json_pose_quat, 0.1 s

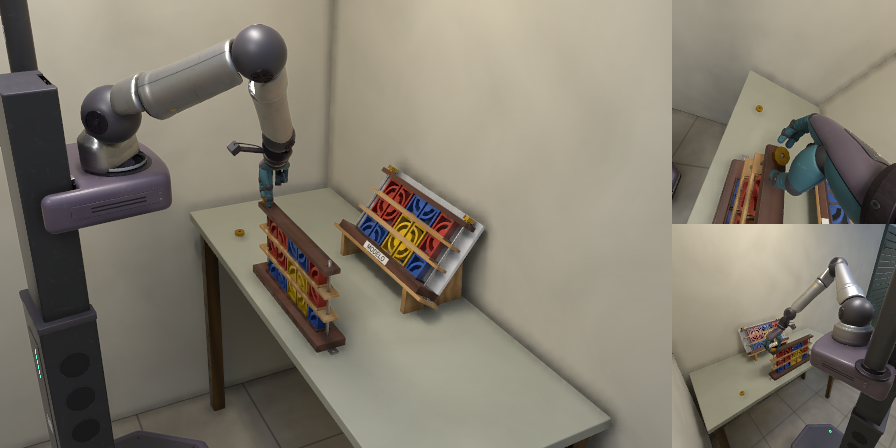R 451 69 224, -1 0 -100, 40 92 -1, 43, tips 15 18 124, 24 76 126, 6 76 125, -10 42 59, -22 40 54. Base. Camera -317 -1326 960, 51 73 -45, 83 -56 4
{"arm": {"position": [0.451, 0.069, 0.224], "rotation": [0.002, -0.204, -0.979, 0.003], "gripper": 0.043, "thumb": [0.015, 0.018, 0.124], "index": [0.024, 0.076, 0.126], "middle": [0.006, 0.076, 0.125], "ring": [-0.010, 0.042, 0.059], "little": [-0.022, 0.040, 0.054]}, "base": [0.000, 0.000, 0.000]}

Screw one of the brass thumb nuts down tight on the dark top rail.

{"arm": {"position": [0.452, 0.070, 0.225], "rotation": [0.000, -0.202, -0.979, 0.003], "ring": [-0.010, 0.041, 0.063], "little": [-0.021, 0.040, 0.056]}}
